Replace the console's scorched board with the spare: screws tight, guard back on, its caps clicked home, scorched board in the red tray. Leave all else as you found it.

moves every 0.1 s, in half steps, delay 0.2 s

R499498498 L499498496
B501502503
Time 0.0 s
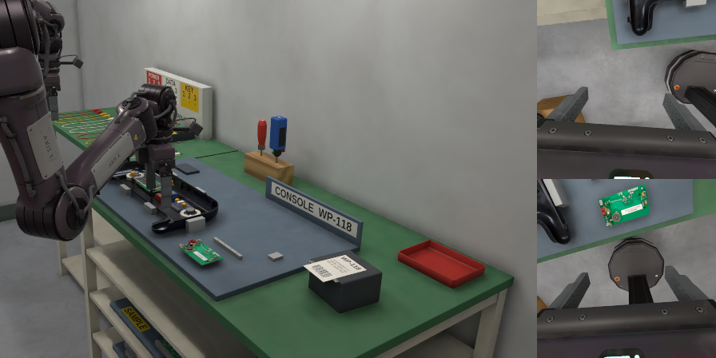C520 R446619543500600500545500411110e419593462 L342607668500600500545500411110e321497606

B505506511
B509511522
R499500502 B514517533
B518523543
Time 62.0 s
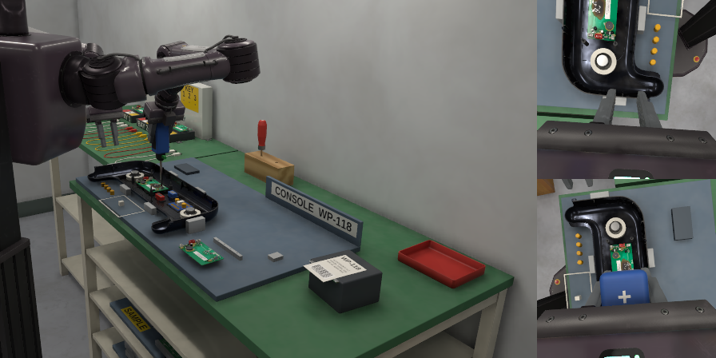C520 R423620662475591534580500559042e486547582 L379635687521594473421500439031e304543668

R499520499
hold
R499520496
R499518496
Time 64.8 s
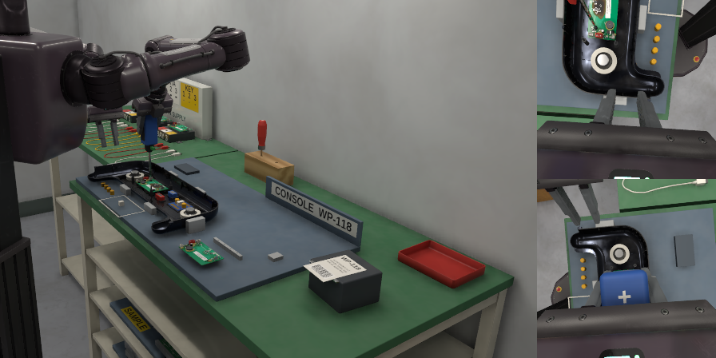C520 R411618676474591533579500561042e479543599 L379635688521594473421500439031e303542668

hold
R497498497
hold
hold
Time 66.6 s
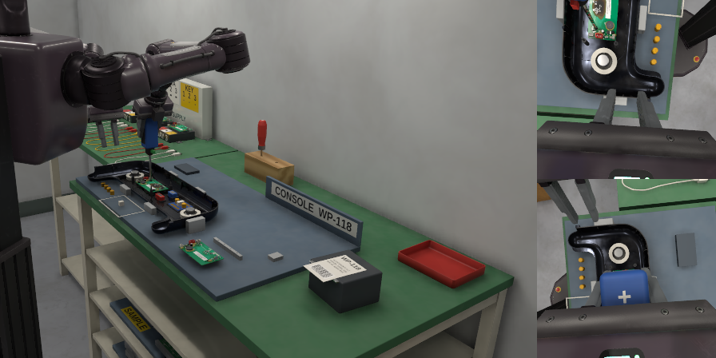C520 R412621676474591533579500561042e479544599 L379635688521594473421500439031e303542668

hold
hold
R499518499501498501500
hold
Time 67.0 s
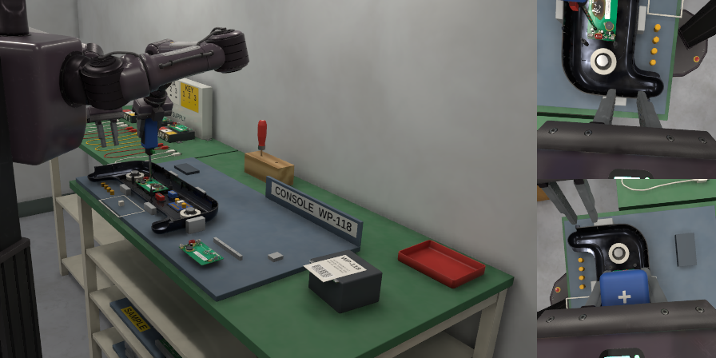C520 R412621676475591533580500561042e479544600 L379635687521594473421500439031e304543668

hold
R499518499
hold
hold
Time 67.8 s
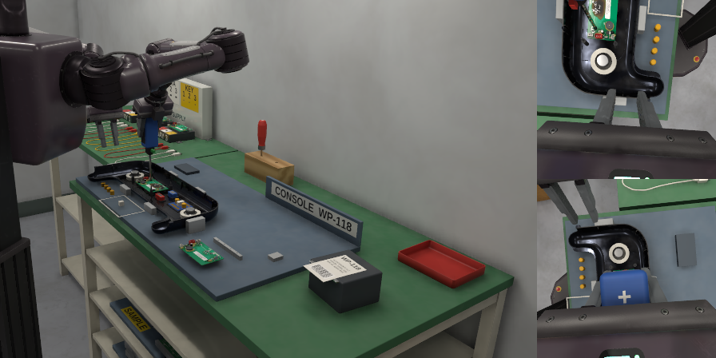C520 R412621676474591533579500561042e479544600 L379635687521594473421500439031e304543668

hold
hold
hold
hold
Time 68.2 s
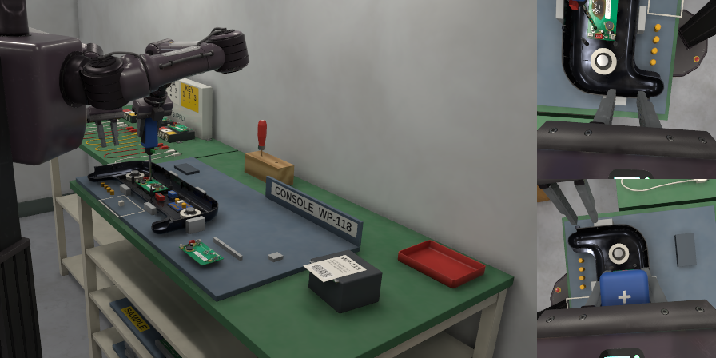C520 R412621676475591534580500560042e479544600 L379635687521594473421500439031e304543668

R499516499
hold
hold
hold
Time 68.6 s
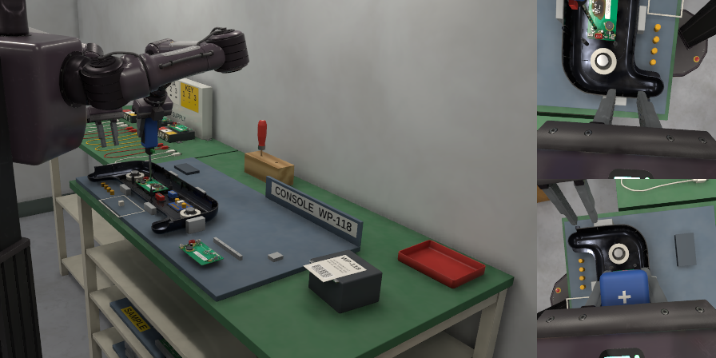C520 R411621676475591534580500560042e479544600 L379635687521594473421500439031e304543668

hold
hold
hold
hold
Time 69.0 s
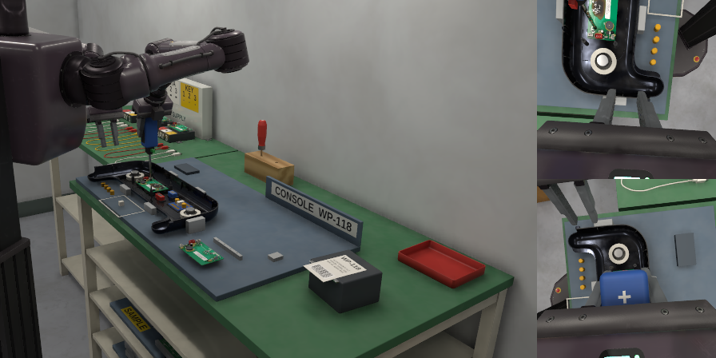C520 R411620676475591534580500560042e479544600 L379635687521594473421500439031e304543668

hold
hold
hold
hold
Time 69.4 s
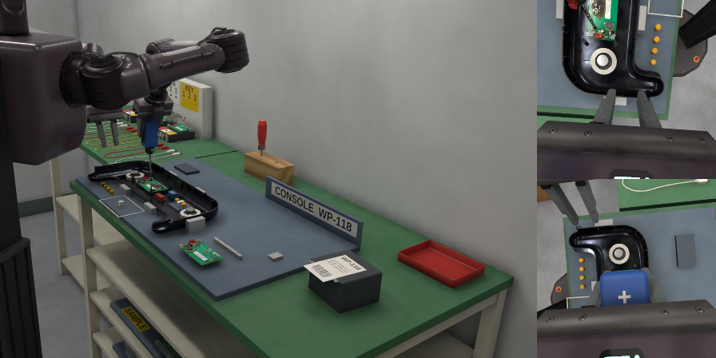C520 R412620677474591533579500561042e479544600 L379635687521594473421500439031e304543668

hold
hold
hold
hold
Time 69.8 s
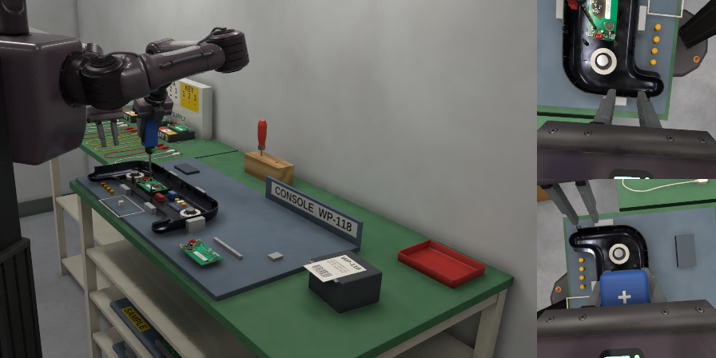C520 R412620676474591533579500561042e479544600 L379635687521594473421500439031e303543668

hold
hold
R499508496
R499498496
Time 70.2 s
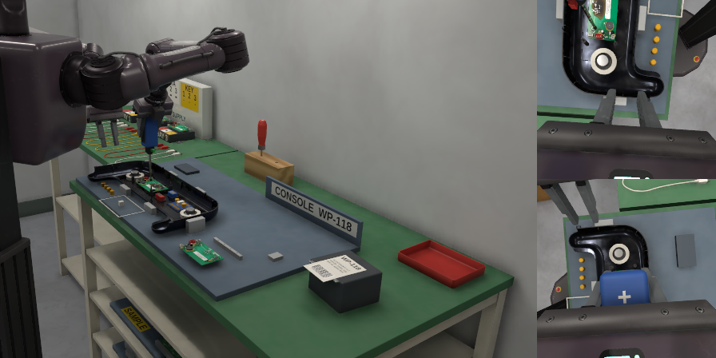C520 R412620676474591533579500561042e479544600 L379635687521594473421500439031e303542668

R499494496
R497490497
R497484497
R497480497
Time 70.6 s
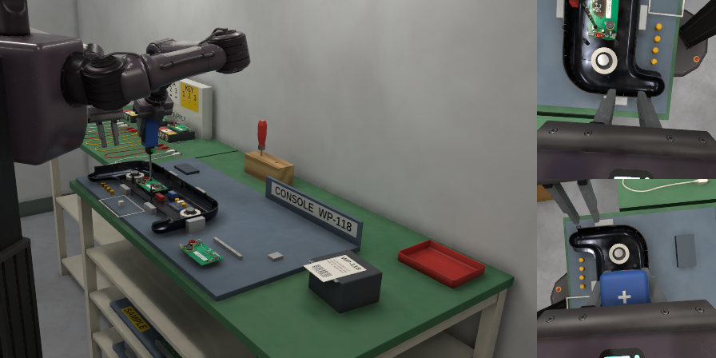C520 R412620676474591533579500561042e479544599 L379636688521594473421500439031e303543668

R496480496
R490482492
R474488483
R457496477e486488518
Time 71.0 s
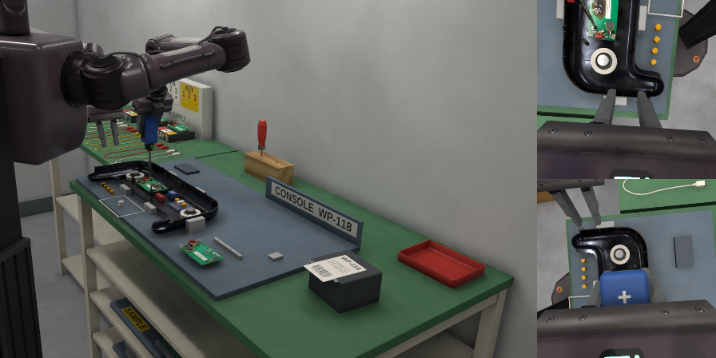C520 R411617676474590534579500561042e479543598 L379635688521594473421500439031e303542668

R461504478e486490518
R475510485e494504514
R489512491e497512511
R497512497e497508508
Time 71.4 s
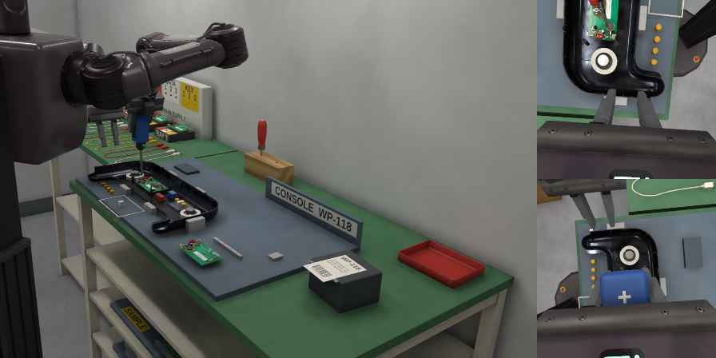C520 R405616673474590534579500561042e477541600 L379635688521594473421500439031e303542668

hold
hold
R497496497
hold
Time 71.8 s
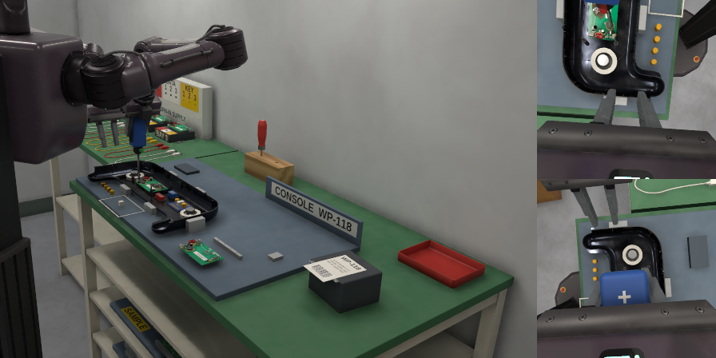C520 R403619672474591533579500561042e477542601 L379635688521594473421500439031e303542668

hold
hold
R500500497
R500502497
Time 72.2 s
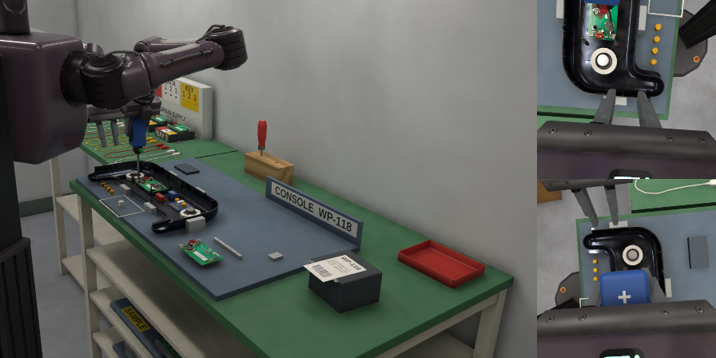C520 R403619672474590534579500561042e477542601 L379635688521594473421500439031e303542668

R499504499
R499508499
R497514497
R497518497
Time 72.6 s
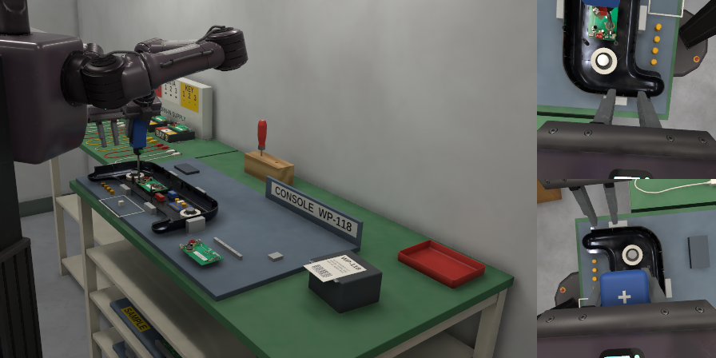C520 R403620672474590534579500561042e477543602 L379635688521594473421500439031e303542668

R499518499
R499518499
hold
hold
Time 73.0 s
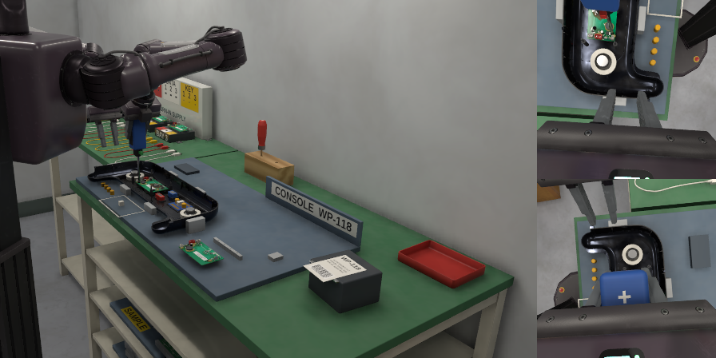C520 R403621672474591534579500561042e477543602 L379635687521594473421500439031e303542668

hold
R499518499
hold
R499518499
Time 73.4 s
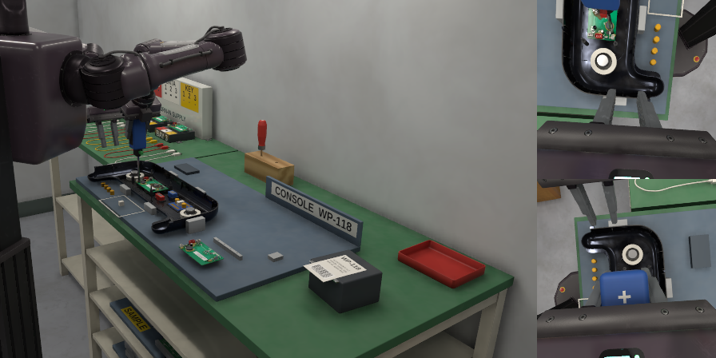C520 R403621672474591533579500561042e477543603 L379635687521594473421500439031e304542668

hold
hold
R499518499
hold
